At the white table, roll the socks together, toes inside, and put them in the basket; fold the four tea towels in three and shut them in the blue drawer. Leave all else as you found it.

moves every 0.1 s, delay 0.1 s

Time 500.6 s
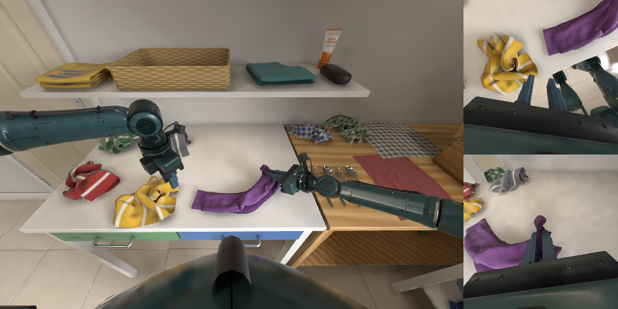C543 R533622355433542561567500574008e616567272 L454599323500600500577500436026e387535289 E500543

hold
hold
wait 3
R498499500501499499500
R495498499503499499500
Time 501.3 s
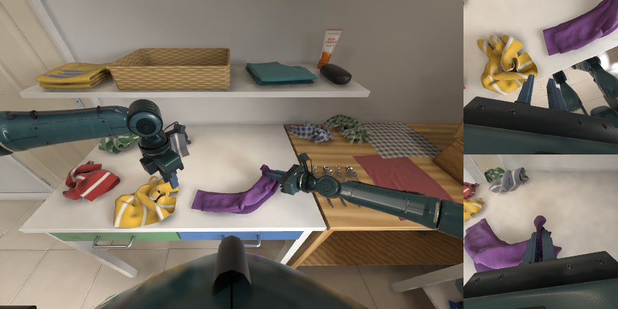C543 R533623355433542561567500574008e616567272 L454599323500600500577500436026e387535289 E500543

R493496498505498499500
R492495497507497500500
R491493497509497499500
R492492497511497499500e497517487
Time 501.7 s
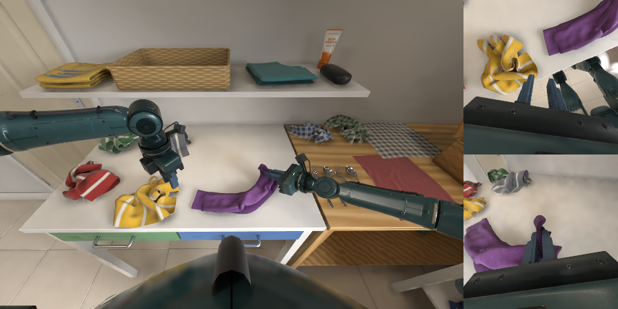C543 R530621354431538562565495576008e616569271 L454599323500600500577500436026e387535288 E500543

R494488499512498498500e498520487
R497492497512499498500e497520483
R500489499513500497500e498517484
R502491499512500497500e497517482
